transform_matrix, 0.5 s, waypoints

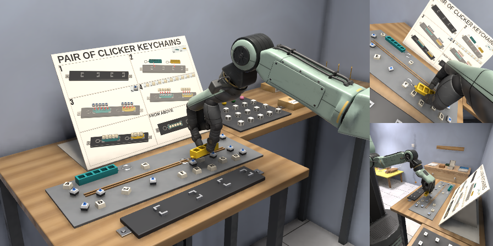R 592 149 70, -6 1 -100, 98 17 -6, 6, tips 20 39 148, 21 75 150, 8 52 78, -14 50 70. Base. Camera -148 647 486, 80 -47 -38, -51 -86 0
matrix: -0.171 0.983 -0.064 0.592 0.985 0.173 0.014 0.149 0.025 -0.060 -0.998 0.070; gripper: 0.006; thumb: 0.020 0.039 0.148; index: 0.021 0.075 0.150; middle: 0.008 0.052 0.078; ring: -0.014 0.050 0.070
base: 0.000 0.000 0.000

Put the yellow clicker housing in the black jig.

matrix: -0.047 0.988 -0.145 0.501 0.998 0.054 0.043 0.128 0.050 -0.143 -0.988 0.048; gripper: 0.000; thumb: 0.021 0.050 0.145; index: 0.023 0.064 0.147; middle: 0.008 0.053 0.077; ring: -0.014 0.051 0.067
base: -0.001 0.000 0.000
